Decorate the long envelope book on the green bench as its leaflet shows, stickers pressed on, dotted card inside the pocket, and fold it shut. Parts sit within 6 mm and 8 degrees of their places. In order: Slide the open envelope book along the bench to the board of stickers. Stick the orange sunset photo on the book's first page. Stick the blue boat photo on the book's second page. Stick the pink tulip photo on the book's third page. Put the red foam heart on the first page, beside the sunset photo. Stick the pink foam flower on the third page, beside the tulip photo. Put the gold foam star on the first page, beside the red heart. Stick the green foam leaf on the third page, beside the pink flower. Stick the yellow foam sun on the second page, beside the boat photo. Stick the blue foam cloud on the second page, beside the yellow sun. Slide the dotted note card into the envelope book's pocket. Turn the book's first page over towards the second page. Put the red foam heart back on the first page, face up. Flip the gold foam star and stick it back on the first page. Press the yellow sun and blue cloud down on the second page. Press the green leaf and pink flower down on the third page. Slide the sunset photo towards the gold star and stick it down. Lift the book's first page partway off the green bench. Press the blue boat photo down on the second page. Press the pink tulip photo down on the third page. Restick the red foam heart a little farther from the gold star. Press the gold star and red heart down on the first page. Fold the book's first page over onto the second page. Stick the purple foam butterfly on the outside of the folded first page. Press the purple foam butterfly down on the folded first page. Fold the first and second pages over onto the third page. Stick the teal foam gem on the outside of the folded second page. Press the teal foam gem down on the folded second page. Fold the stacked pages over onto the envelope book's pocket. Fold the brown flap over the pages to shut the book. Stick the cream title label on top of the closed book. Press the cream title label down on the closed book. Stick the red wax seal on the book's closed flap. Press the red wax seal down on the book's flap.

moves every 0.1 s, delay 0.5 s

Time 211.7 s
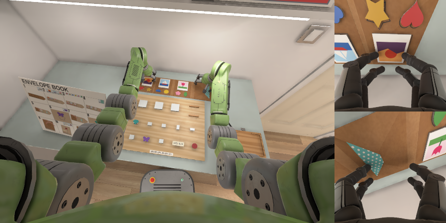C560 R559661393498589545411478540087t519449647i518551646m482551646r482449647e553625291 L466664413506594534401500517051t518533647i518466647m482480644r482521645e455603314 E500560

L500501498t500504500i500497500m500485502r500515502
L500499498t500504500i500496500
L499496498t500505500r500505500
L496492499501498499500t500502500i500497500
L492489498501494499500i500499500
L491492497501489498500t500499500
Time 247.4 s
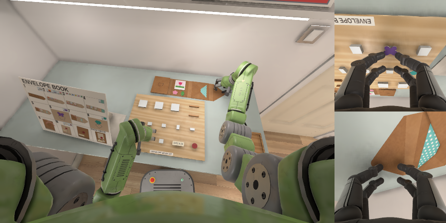C560 R586663388494592538406482529031t518477646i518524647m482524647r482476646e565621293 L472660308504595531401500514019t518516647i518481647m482484647r482515647e440632224 E500560

hold
R499504498t501495502
hold
hold
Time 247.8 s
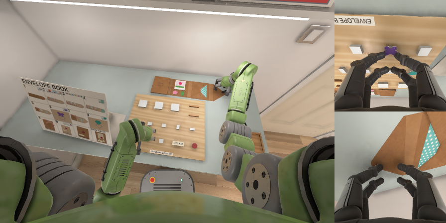C560 R586663388494592538406482529031t518477646i518524647m482524647r482476646e565621293 L471660308504595531401500514019t518516646i518481647m482491643r482509643e440632224 E500560

Rt500494502
hold
L500499500
hold
L500498500t500497500r500500501
Rt501494501 L500497500t500498500i500503500m500502500r500499500
L500496500t500501502i500498503m500498503r500503503
L500496500t500500502i500498503r500503503
Lt500499502
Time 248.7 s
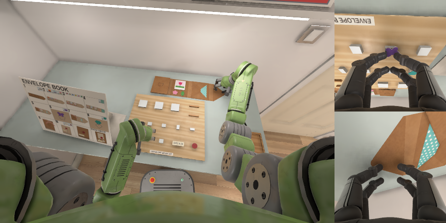C560 R586663388494592538406482529032t518477647i518524647m482524647r482476646e565621293 L472660308504595531401500514010t518513644i518488644m482491643r482508643e440632224 E500560

Lt500499499i500503499m500503499r500498499
R500499499500500500500 Lt500495498i500509497m500510497r500491497
Lt500494497i500510496m500510496r500490496
R500500500
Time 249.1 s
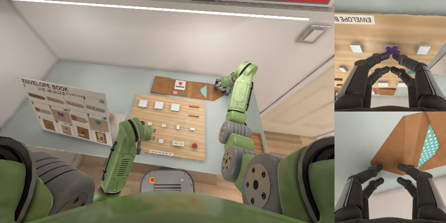C560 R586663388494592538406482528032t519476646i518524647m482524647r482476646e565621293 L471658308504595531401500514007t518512646i518489646m482490646r482510646e441631225 E500560

Rt500497501 Lt500497499
Rt499498501
Lt500503502i500494503m500495502r500504502
Rt499499501 L500493501
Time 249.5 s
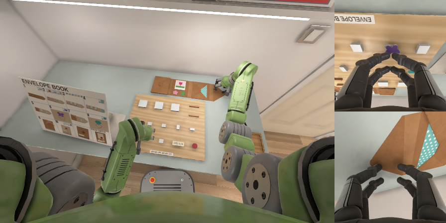C560 R586663388494592538406482528035t519473647i518524647m482524647r482476646e565621293 L471658308504595531401500514000t518508645i518495644m482494645r482507645e441631225 E500560

Rt500499500 L501485505
Rt500500499 L504486520500501500500
L508493538500502500500i500499500
Rt500501500 L510497551500503500500
L511498555500503500500
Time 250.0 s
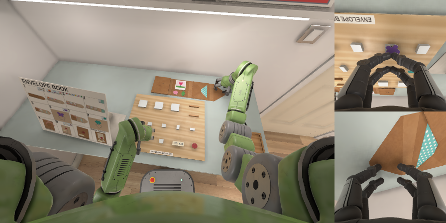C560 R586663388494592538406482529035t518473648i518524647m482524647r482476646e565621293 L471657308504595531401500514002t518510646i518492646m482491646r482509646e441631225 E500560

L511499555501503500500
Rt500501500 L511499554501504500500
Rt500501500 L511499554501504500500
L511499555501503500500
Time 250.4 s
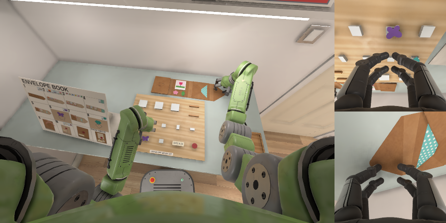C560 R586663388494592538406482529035t518474647i518524647m482524647r482476646e565621293 L474654320505595531401500516005t518511646i518489647m482490647r482510647e445631235 E500560

Rt500501500 L512499556501503499500
Rt500501500 L511499555501503499500
L511499555502503500500
L511499555502503500500
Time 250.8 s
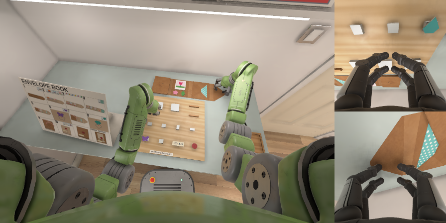C560 R586663388494592538406482529033t518475647i518524647m482524647r482476646e565621293 L479653343506595530402499521006t518511646i518489647m482489647r482510647e453631257 E500560

Rt501501500 L511499555502504499500
L511499555501504499500
L511500552501503499500
L510502548502503499500
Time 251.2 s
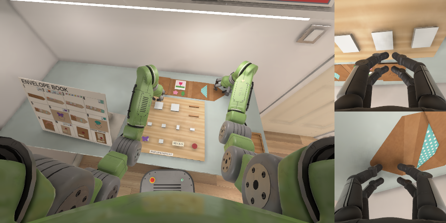C560 R586663388494592538406482529032t518476647i518524647m482524647r482476646e565621292 L484653370507595529403499526006t518511646i518489647m482489647r482510647e460624283 E500560

L507508535
L504514519
L502514507
Rt500499500
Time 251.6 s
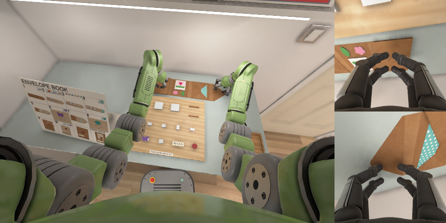C560 R586663388494592538406482529032t519477647i518524647m482524647r482476646e565621292 L489653393509595528405500531006t518511646i518489647m482489647r482510647e464611302 E500560

hold
Rt499499500
hold
hold
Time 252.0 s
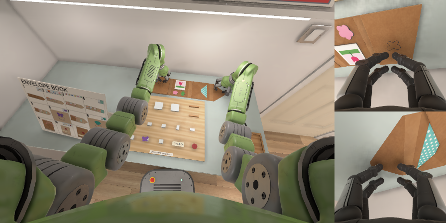C560 R586663387494592538406482528031t519477647i518524647m482524647r482476646e565621292 L491658404510595529405500532006t518511646i518489647m482489647r482510647e466604310 E500560

L499491498t500504500i500496500m500496500r500505500
L497483494t500510500i500490500m500490500r500510500
Rt500499501 L494484477500498500500t500514500i500485500m500485500r500515500
Rt500498501 L490493459500496500500t500513500i500486500m500486500r500514500
L488498448500495500500i500491500
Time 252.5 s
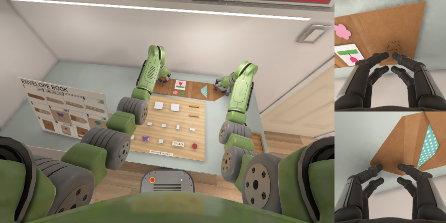C560 R586663387494592538406482528032t518477646i518524647m482524647r482476646e565621292 L492658404510595530405500532006t518511646i518489647m482489647r482510647e466604310 E500560

L487499446499494500500
Rt501498500 L487500446499494500500
L488501446499495501500
L488501446499495501500
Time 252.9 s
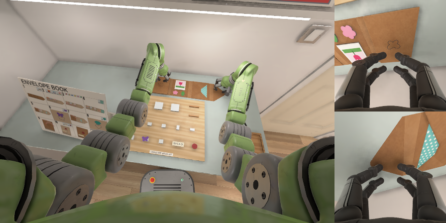C560 R586663387494592538406482529031t518477646i518524647m482524647r482476646e565621292 L490653397509595531405500530028t518522646i518479647m482479647r482521647e464611302 E500560

L488501446498494500500
L487501446498494500500
L487501446499494500500
L487501446499494500500
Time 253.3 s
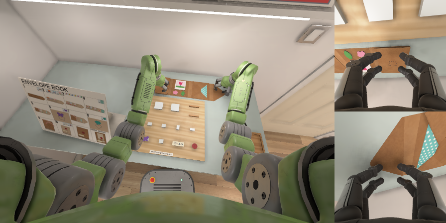C560 R586663388494592538406482528032t518476647i518524647m482524647r482476646e565621292 L485653378508594532403500523039t518528646i518472647m482472647r482528647e461621288 E500560

L488500446499495500500
L488500446499495501500
L487501446498494501500
Rt500499501 L487501446498494500500
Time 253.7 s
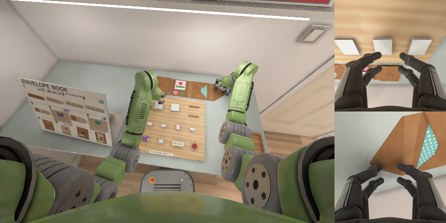C560 R586663388494592538406482528032t519476646i518524647m482524647r482476646e565621292 L480653356505595532401500515039t518528646i518472647m482472647r482528647e457629269 E500560

L488502448499495500500
L490507457499496500500
L493512470499497501500
L496515484499498501500
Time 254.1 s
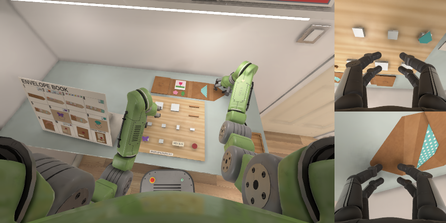C560 R586663388494592538406482528032t519476646i518524647m482524647r482476646e565621293 L475653330502594533400500507039t518528646i518472647m482472647r482528647e449632244 E500560

L499515494
L500509499
hold
L499500499
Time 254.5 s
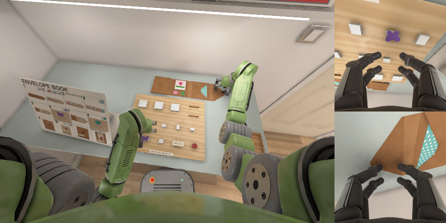C560 R586663388494592538406482528032t519476647i518524647m482524647r482476646e565621293 L470654311500595532400500500039t518528646i518472647m482472647r482528647e442632228 E500560

hold
L500500499t500498500i500503500m500503500r500497500
L500501499500500499500t500492500i500508500m500508500r500492500
Rt499499500 L499502499t500488500i500512500m500512500r500488500
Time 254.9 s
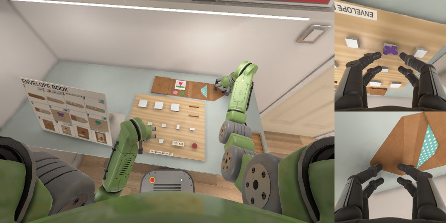C560 R586663388494592538406482529032t519476647i518524647m482524647r482476646e565621293 L470659309499595532400499498039t518528646i518472647m482472647r482528647e440633226 E500560

Lt500488500i500512500m500512500r500488500
Lt500497500i500503500m500503500r500497500
Rt500499500 Lt500496499i500508498m500507498r500493498
Lt500493497i500512495m500509496r500491496
hold
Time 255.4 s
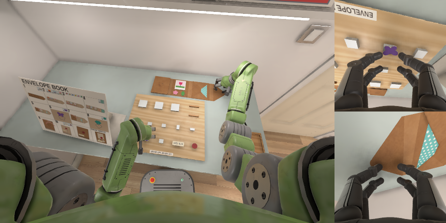C560 R586663388494592538406482529032t519476647i518524647m482524647r482476646e565621293 L469660309500595532400500498026t518521647i518479647m482479647r482522647e440633225 E500560

hold
Li500512496
Rt501499500
hold
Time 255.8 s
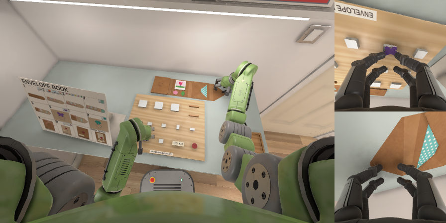C560 R586663388494592538406482529032t518476647i518524647m482524647r482476646e565621293 L469660309500595532400500498019t518517647i518482647m482488645r482512645e440633225 E500560

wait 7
L500500499
hold
Rt500499501 L500499499t500494498i500510497m500499501r500501501
Lt500497499i500507498m500496502r500504502
L499497499i500506498m500495502r500505502
L500495500
L501488504
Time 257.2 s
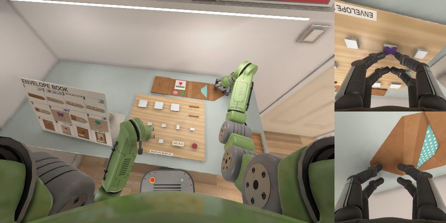C560 R586663388494592538406482528033t519476646i518524647m482524647r482476646e565621293 L469660309500595531400500498019t518517647i518482647m482492643r482508643e440633225 E500560

L502482511
Rt499500500 L505486527500502500500
L509494544500503500500
L511498553500503500500
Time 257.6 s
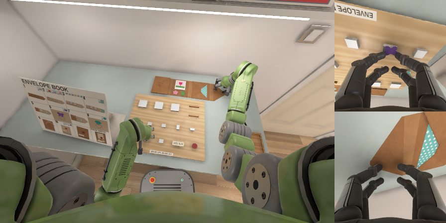C560 R586663388494592538406482528033t519476647i518524647m482524647r482476646e565621293 L469659308500595531400500498019t518517647i518482647m482489645r482511645e440633225 E500560

L511498555501503500500e519497551
L511498555501503500500t500495498i500508497m500502499r500498499e517495549
Rt501499500 L511499554501503500500i500509497m500503499r500497499e515494549
L512499554501504500500t500494498i500510497m500504499r500496499e514493548
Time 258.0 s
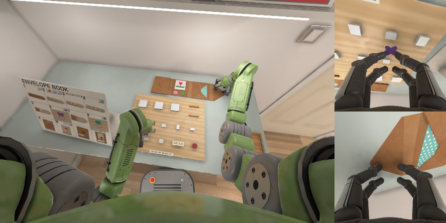C560 R586663388494592538406482528032t518476647i518524647m482524647r482476646e565621293 L472654320501595531400500501019t518517647i518482647m482488645r482512645e447632238 E500560

L511499554501504499500t500493498m500503499r500497499
L511499554502503499500t500493497i500511496m500503499r500497499
L511499555502503500500
L511499554501503500500
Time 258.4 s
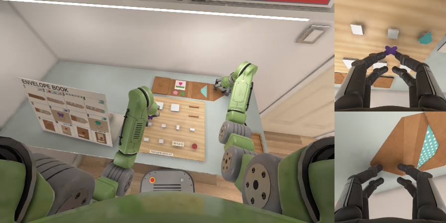C560 R586664388494592538406482529032t518476647i518524647m482524647r482476646e565621292 L477654343501595531400500505019t518517647i518482647m482489645r482511644e454631259 E500560

L511498554501503499500
L511499554502503499500
L511499554502504499500
L511500551502504499500
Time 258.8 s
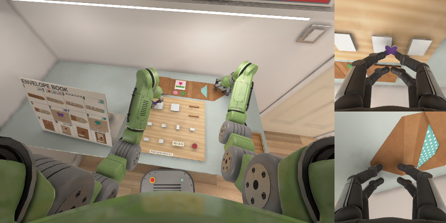C560 R586663388494592538406482529032t518476646i518524647m482524647r482476646e565621292 L482654366503595530401500510019t518517647i518482647m482492644r482508644e460625279 E500560

L510503544502503499500
Rt500499501 L506510530
L503515515
L501511505
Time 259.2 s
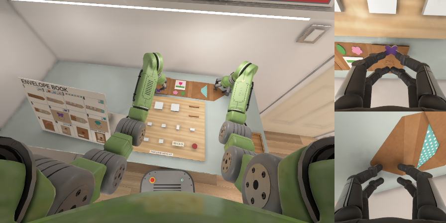C560 R586663388494592538406482529032t518476646i518524647m482524647r482476646e565621292 L486654387504595530401500514019t518517646i518482647m482492644r482508643e463618294 E500560

L500504500
Lt500494498i500509497m500499500r500501500
Lt500496499i500506498m500496502r500504502
Rt501498500 L499500499m500495502r500505502
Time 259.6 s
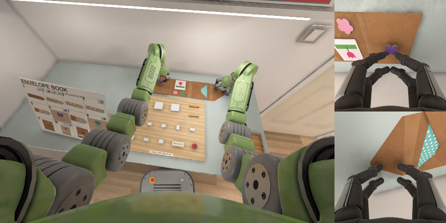C560 R586663387494592538406482529032t518477646i518524647m482524647r482476646e565621292 L489657403506595530402500518019t518518646i518482647m482492644r482508643e466605309 E500560

L498503498500498500500m500496501
L497507498500497500500r500502500
L497508498
L498506498
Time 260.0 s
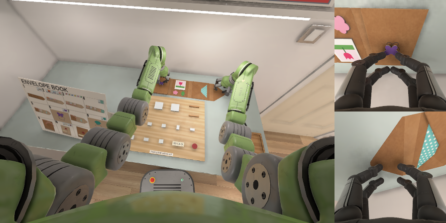C560 R586663388494592538406482528032t518477647i518524647m482524647r482476646e565621292 L490659404506595531402500518019t518518647i518482647m482492644r482508644e466605309 E500560

Rt500498501 L499505499
L499505499
L499506498
Lt500495498i500507497m500502499r500498499
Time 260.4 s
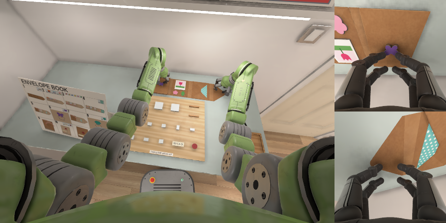C560 R586663388494592538406482528032t519476646i518524647m482524647r482476646e565621292 L489661404505595531401500515019t518518647i518482647m482488645r482512645e466605309 E500560

Lt500494498i500508497m500503499r500497499
Rt499498500 Li500509497m500504499r500497499
Lt500493498i500510497r500497499
Lt500492498i500511497m500503499r500497499
